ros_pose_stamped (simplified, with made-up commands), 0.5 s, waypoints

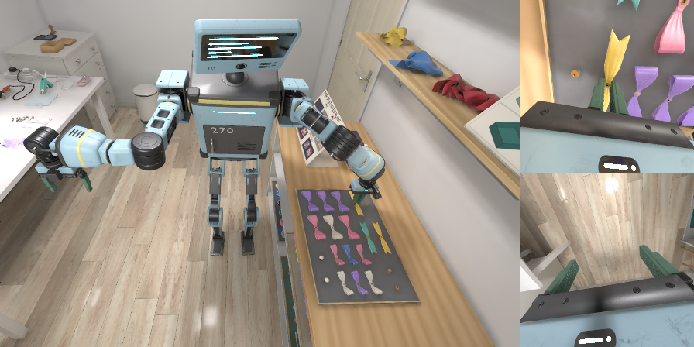R 376 -580 227, 0 0 -100, 0 100 0, 110. L 272 591 41, 0 0 -100, -1 -100 0, 11. Base. Camera 1056 5 969, -72 10 -69, 6 100 8
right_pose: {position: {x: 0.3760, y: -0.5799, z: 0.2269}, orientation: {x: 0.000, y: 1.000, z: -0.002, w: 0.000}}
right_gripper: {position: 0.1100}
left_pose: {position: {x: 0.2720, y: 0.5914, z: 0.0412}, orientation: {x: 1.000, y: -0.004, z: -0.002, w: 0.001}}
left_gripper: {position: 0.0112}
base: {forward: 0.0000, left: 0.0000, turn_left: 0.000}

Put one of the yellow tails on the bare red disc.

right_pose: {position: {x: 0.3759, y: -0.5802, z: 0.2268}, orientation: {x: 0.000, y: 1.000, z: -0.001, w: 0.000}}
left_pose: {position: {x: 0.2249, y: 0.6250, z: 0.1026}, orientation: {x: 0.999, y: 0.036, z: -0.004, w: 0.004}}
left_gripper: {position: 0.0004}
base: {forward: 0.0002, left: 0.0000, turn_left: 0.000}
